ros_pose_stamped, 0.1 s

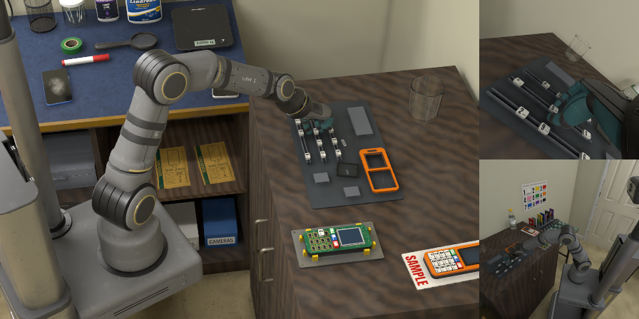R 576 55 20, 7 16 -98, 91 -41 0, 8, tips 12 25 104, 13 53 105, 5 37 62. Base. Camera -300 -1044 1305, 37 61 -70, 85 -53 -1
pose: {position: {x: 0.5757, y: 0.0551, z: 0.0204}, orientation: {x: -0.837, y: -0.540, z: -0.075, w: 0.048}}
gripper: {position: 0.0080}
thumb: {thumb_x: 0.0123, thumb_y: 0.0246, thumb_z: 0.1042}
index: {index_x: 0.0129, index_y: 0.0534, index_z: 0.1050}
middle: {middle_x: 0.0055, middle_y: 0.0370, middle_z: 0.0621}
base: {forward: 0.0000, left: 0.0000, turn_left: 0.000}

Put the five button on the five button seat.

pose: {position: {x: 0.5758, y: 0.0550, z: 0.0204}, orientation: {x: -0.837, y: -0.540, z: -0.075, w: 0.047}}
gripper: {position: 0.0015}
thumb: {thumb_x: 0.0123, thumb_y: 0.0296, thumb_z: 0.1042}
index: {index_x: 0.0129, index_y: 0.0494, index_z: 0.1050}
middle: {middle_x: 0.0054, middle_y: 0.0370, middle_z: 0.0620}
base: {forward: 0.0002, left: 0.0001, turn_left: 0.000}
